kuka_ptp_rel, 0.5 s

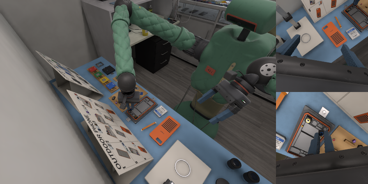R joints -51 138 50 113 112 -70 8, 705 -198 882, 0 0 -100, 76 -65 0, 12. L joints 103 53 -69 142 -100 85 -139, 553 114 1067, 62 -27 -73, -65 -70 -29, 110. Torso joints 459. Base. Camera 914 156 1483, -40 -52 -75, -77 64 -4

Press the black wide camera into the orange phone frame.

R: PTP_REL {A1 -2.85, A2 0.47, A3 3.08, A4 -0.35, A5 -1.64, A6 -0.77, A7 -18.82}
R: GRIP(9.9)
